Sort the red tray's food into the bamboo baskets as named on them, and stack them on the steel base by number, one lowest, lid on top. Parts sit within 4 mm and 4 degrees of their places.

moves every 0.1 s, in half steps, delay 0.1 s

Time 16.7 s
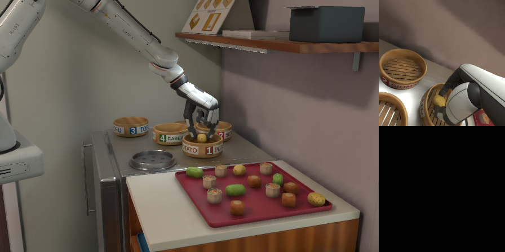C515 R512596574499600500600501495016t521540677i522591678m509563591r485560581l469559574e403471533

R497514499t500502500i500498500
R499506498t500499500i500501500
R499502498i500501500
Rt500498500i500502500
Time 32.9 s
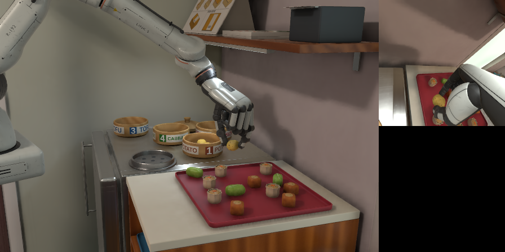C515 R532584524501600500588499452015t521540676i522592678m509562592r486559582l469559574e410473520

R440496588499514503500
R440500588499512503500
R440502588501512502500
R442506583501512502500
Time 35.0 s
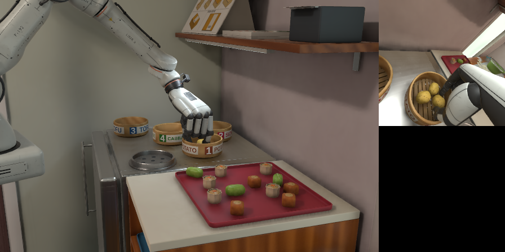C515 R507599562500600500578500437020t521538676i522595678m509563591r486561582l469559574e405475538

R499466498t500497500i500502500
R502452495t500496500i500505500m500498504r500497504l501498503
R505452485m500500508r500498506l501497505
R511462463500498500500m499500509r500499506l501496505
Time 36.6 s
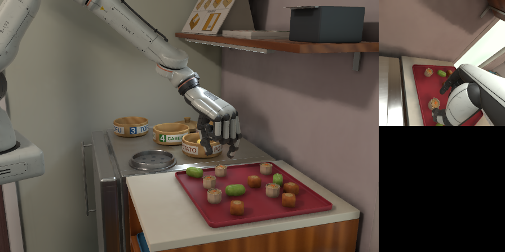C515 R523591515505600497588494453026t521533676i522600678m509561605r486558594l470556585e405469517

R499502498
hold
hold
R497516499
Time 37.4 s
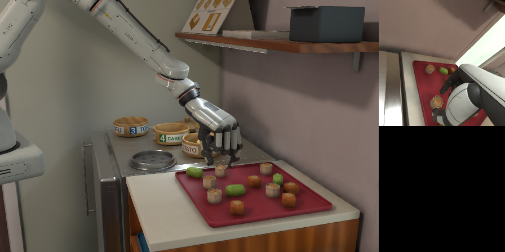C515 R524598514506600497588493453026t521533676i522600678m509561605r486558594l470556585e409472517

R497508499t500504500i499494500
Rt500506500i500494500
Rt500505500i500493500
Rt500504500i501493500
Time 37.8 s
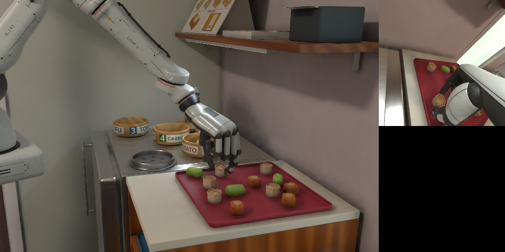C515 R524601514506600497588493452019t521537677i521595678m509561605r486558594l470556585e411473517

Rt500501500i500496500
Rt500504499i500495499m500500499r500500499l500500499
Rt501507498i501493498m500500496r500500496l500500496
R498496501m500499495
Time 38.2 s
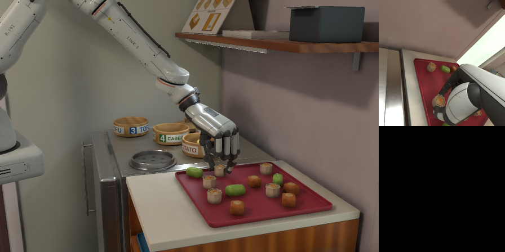C515 R524601514506600497588493452015t521539677i521591679m509561605r486558593l470556585e410473517

R498480501t500509498i501492498m500500495r500500496l501501496
R498462501m500500495r499500496l501501496
R496450501m500500495r499500496
R497446508m500500496r500501496l500501497
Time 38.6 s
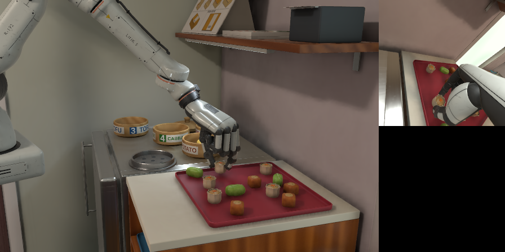C515 R524598514506600497588493452014t521541677i522590678m509562599r486557588l470557579e409471517

R499450530500498500500m500500496r500501496l500501497
R499456556
R499470580500496500500m500501497r499501497l500501498
R499484595499494498500
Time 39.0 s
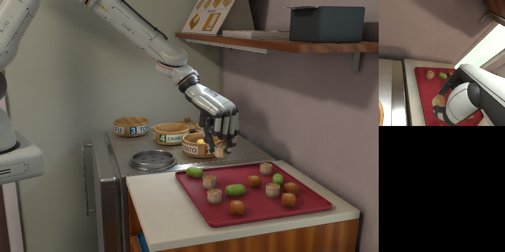C515 R523587521507600497588493453014t521541677i521590678m509562594r486558583l470558575e404468519

R497494602499492498500
R497498602499492498500m500501499r500502499
R498498600499494498500
R497498602499492498500
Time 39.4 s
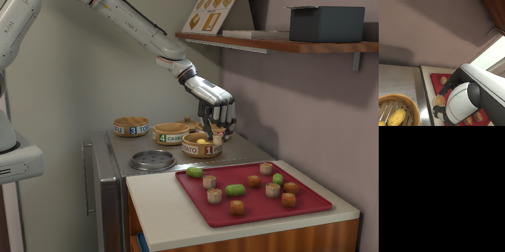C515 R524585543508600496590491458014t521541677i521590678m510563592r485559582l469559574e404470526

R497498602499492498500
R499498601501492497500
R499500601501492497500
R498498600501494497500
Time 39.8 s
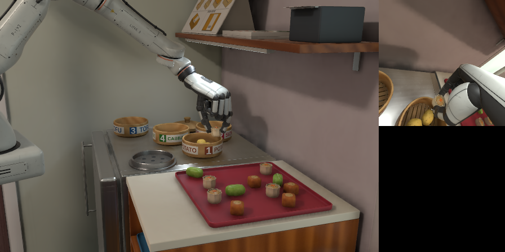C515 R524585566510599495592489463015t521541677i521590678m510564591r486560581l469559574e405473535

R498498600501494497500
R498498600501492497500
R498498600499492498500
R499498597499492498500
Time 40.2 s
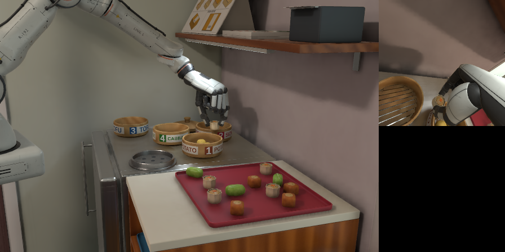C515 R524585588512599496594488467015t521541677i521590678m510564591r486560581l469559574e407479545

R498500582501494497500
R499498567
R499496548501498497500
R500498532t501508499
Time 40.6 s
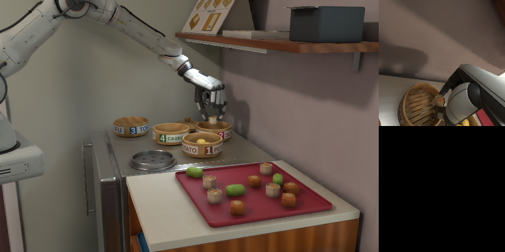C515 R524585607513599495595487471015t521541677i521590678m510564591r486560581l469559574e409486554

R499500513
hold
hold
hold
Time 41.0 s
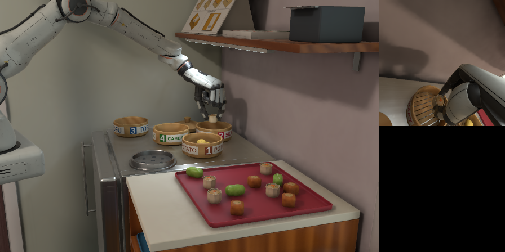C515 R524585611513599495595486471015t521541677i521590678m510564591r486560581l469559574e409488556

hold
hold
R500498496
hold
hold
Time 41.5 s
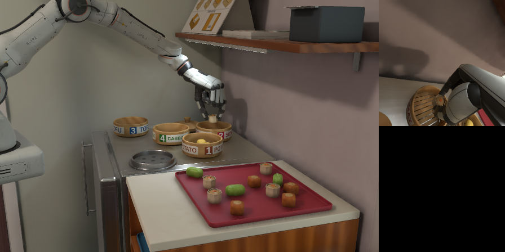C515 R524585611514599496595486472015t521541677i521590678m510564591r486560581l469559574e409488556

hold
R498516501
R498536501
R497548499
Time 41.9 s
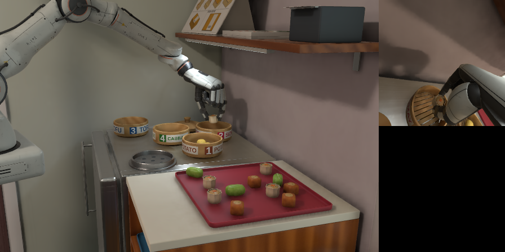C515 R524586611514599496595486472015t521541677i521590678m510564591r486560581l469559574e410489556

R499544498
R499534498
R499524498t501506499i501495499
R499514498t500502500i500498500
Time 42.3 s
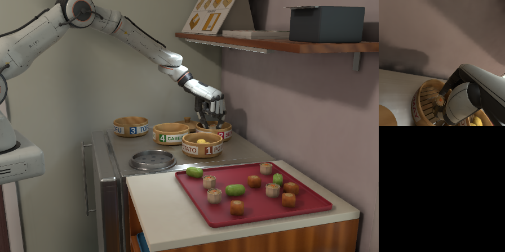C515 R524596611513599496595486472015t521541677i521590678m510564591r486560581l469559574e412493558

R499508498t500499500i500501500
Rt500499500i500501500
Rt500498500i500502500
Rt500498500i500502500
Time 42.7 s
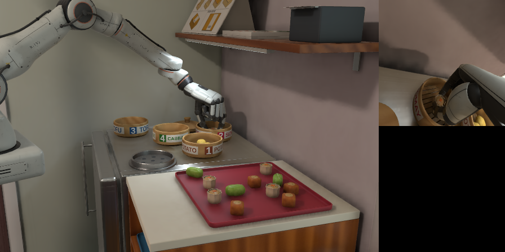C515 R524599611514599496595486472017t521539677i521592679m510564591r486560581l469559574e412494558

Rt500495499i500506499m500499502r500499502l500499502
Rt500497499i500504499m500499507r500500504l500500504
Rm499500506r500500506l501498507
R497494499t500501500m499500506r500499505
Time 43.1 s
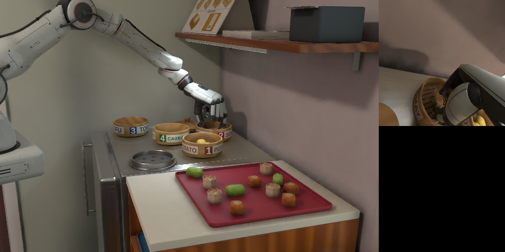C515 R524599611514599496595486472023t521535677i522597678m510563594r486559584l469558576e412494558

R497478499m499501505r500500504l500499503
R499460496t500497500i500503500m500500503r500500503l500500502
R497448493m500500503r500500503l500500502
R493448483501498502500m500500503
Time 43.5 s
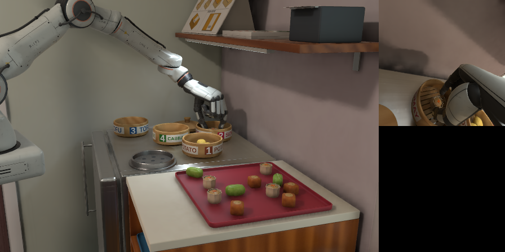C515 R524595611514599496595486472024t521536677i522598678m509563601r486559589l469557582e411492557

R482460455500492504500m500500503r500499502l501499501
R476474423500486506500m500500503l501499501
R489486401502478510500r500499502l501499501
R508490394501472513500
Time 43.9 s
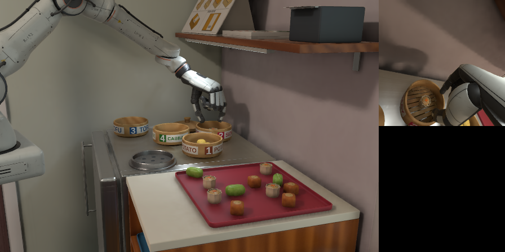C515 R521586602512599496597488477027t521533676i522601678m509562604r486558592l469556584e407482550

R526490397501472513500m500500501r500499501
R534488405502472510500
R537486414502474510500
R536486423501478508500
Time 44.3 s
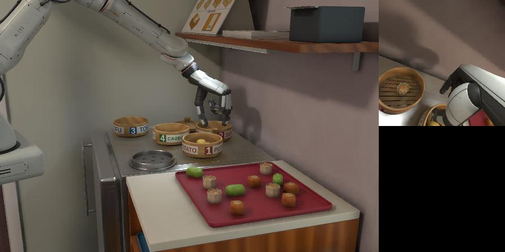C515 R525585580503600498600497499027t521533676i522601678m509562605r486557593l470555584e407475536

R537488425500480506500
R540488416510490503500
R543486401519502499500
R544486393525512497500
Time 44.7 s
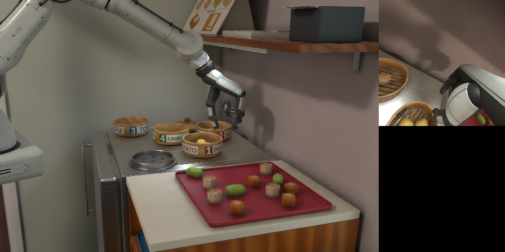C515 R533583564498600501599502513027t521533676i522601678m509562605r486557593l470555584e412475527

R544488394528516493500
R547494396529518493500
R547500396529518493500
R545516401528518493500
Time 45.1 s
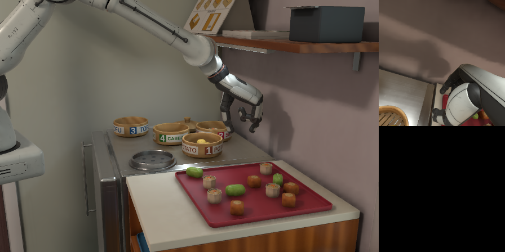C515 R543580542502598521600497503027t521533676i522601678m509562605r486557593l470555584e415477515

R543530408526518494500
R537542425522514496500
R527546444516510496500
R518540465509508496500
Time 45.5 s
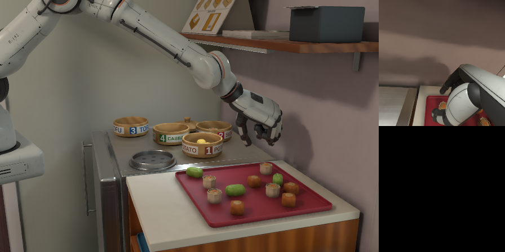C515 R554586523509592539599494490027t521533676i522601678m509562605r486557593l470555584e423484504

R510528483
R503514497
hold
hold
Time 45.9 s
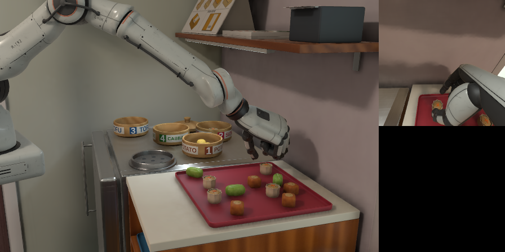C515 R557593517511590543599494487027t521533676i522601678m509562605r486557593l470555584e427490501

hold
hold
hold
R496496501
R495496504
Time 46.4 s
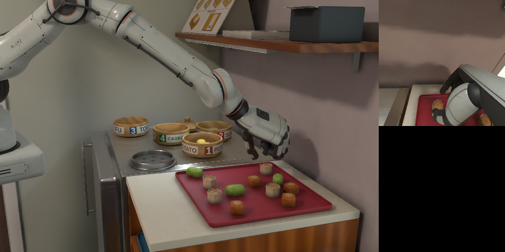C515 R557593518512590542599493487027t521533676i522601678m509562605r486557593l470555584e427490501

hold
hold
hold
R498516501
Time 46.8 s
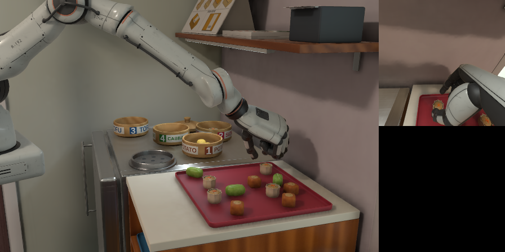C515 R557593518512590542599493487027t521533676i522601678m509562605r486557593l470555584e427489502

R499534503
R499538503
R498528501t500502500i499497500
R497516499t500504500i499495500
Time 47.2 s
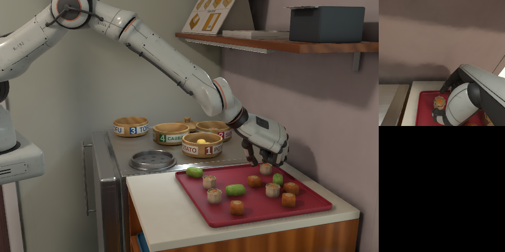C515 R558599518512590542599494487027t521533676i522601678m509562605r486557593l470555584e429492502

R498508501t500504500i500495500
R498502501t500504500i500494500
Rt500504500i500494500
Ri500494500
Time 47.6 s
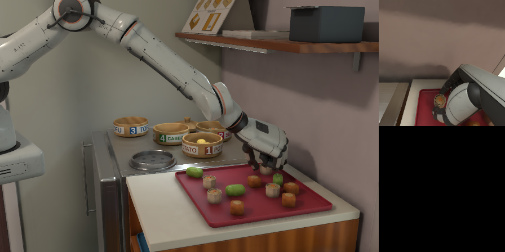C515 R558602518512590542599493487020t521537676i522595678m509562605r486557593l470555584e430494501

Rt500503500i500494500
Rt500499500i500498500
Rt500503499i500496498m500500499r500500499l500501499
R496494501t501506499i501494498m500499495r500500496l501501496
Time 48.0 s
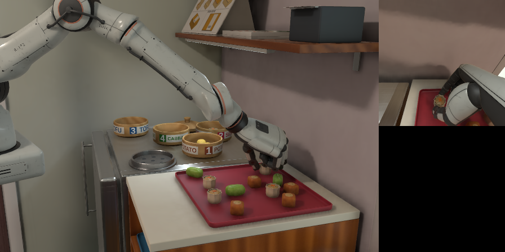C515 R558602518512590542599493487017t521538677i522591679m509562606r486557593l470555584e430494501

R496478501
R498458501t501507499m500500495r500500496l501501496
R496446501m500500495r500500496l501501497
R493440509r500500496l500501497
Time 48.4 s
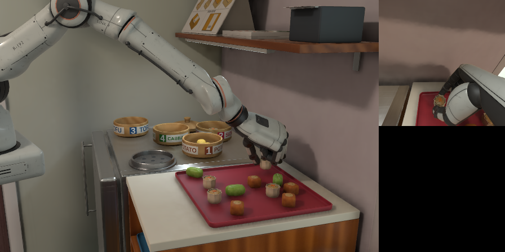C515 R558596518512590542599493487015t522540677i522590678m509562600r486557589l470557580e429492502

R485438532498498501500m500500496r500501496l500501497
R474442560494496502500m500500496r500501496l500501497
R465460585486492503500
R458476600478488504500m500501497r499501497l500501498
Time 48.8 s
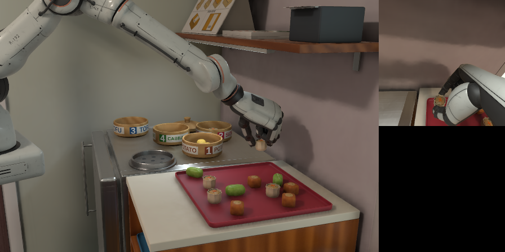C515 R554584527511591540599494488015t522540677i522590678m509562594r486558584l470558576e423484505

R457488603474488506500
R459492598476488505500
R459496593477486507500m500500499r500502499
R458498596477486507500
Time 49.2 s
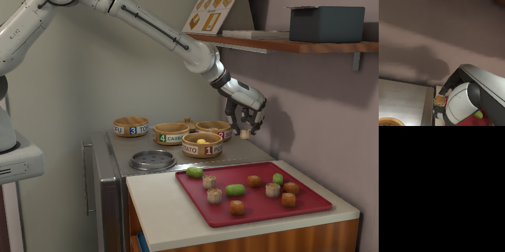C515 R544583548504597523600496498015t522540677i522590678m509563592r486559582l469559574e417478516

R457500599483492505500
R453502598492500501500
R450506593502506499500
R453506587512512497500
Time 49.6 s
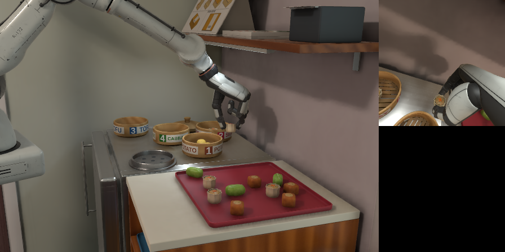C515 R535583569502599513600498501015t522540677i522590678m509563592r486560581l469559574e413476526

R457504581518516497500
R462504577520516496500
R467504575517514495500
R474504577517514495500
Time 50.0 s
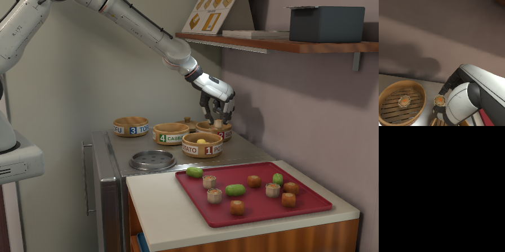C515 R527585587507597525599495490015t522540677i522590678m509563592r486560581l469559574e408474532

R480502585519516495500
R488502591519518495500
R502500592517516495500
R511502584516512496500
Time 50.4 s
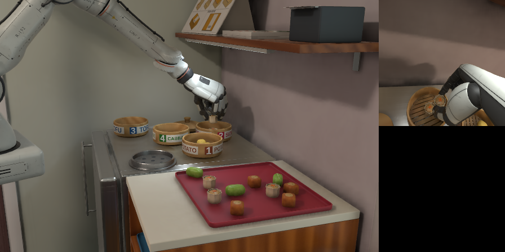C515 R524585607515592536597493477015t522540677i522590678m509563592r486560581l469559574e406476540

R512510564510508498500
R507522540
R505538517
R501546502
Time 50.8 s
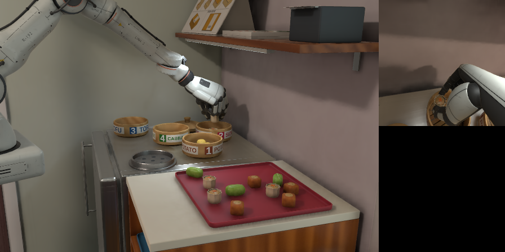C515 R527589620518590540596494472015t522540677i522590678m509563592r486560581l469559574e409482547

R499542496
R498532494t500504499i500497499
R499522496t500501500i500499500
R499514496t500499500i500501500
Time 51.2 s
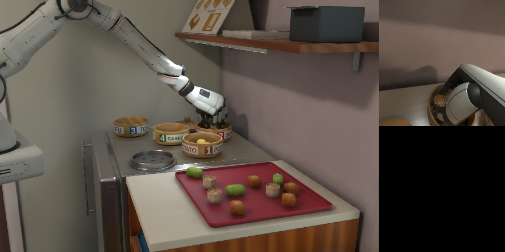C515 R527598620518590540596494472015t522540677i522590678m509563592r486560581l469559574e412486550

Rt500498500i500501500
Rt500498500i500502500
Rt500497500i500503500
hold
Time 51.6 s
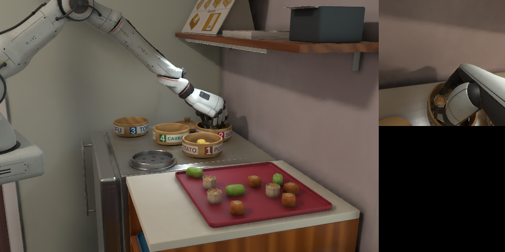C515 R527599620518590540596494472019t521538677i522592678m509563592r486560581l469559574e413487550

Rt500499500i500503500m500500503r500499502l501498503
hold
R499500496m500500503r500499502l500499502
R500500496m500499504r500499503l500500502
